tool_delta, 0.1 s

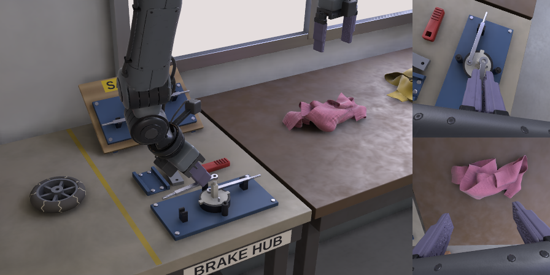R 322 522 1375, 0 100 0, 79 0 61, 94. L -9 659 970, 46 82 35, 60 0 -80, 8. Base. Camera 759, 0 50 86, 100 0 0

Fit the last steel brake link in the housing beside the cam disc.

R500500500 L487507523491501512492 B500500500
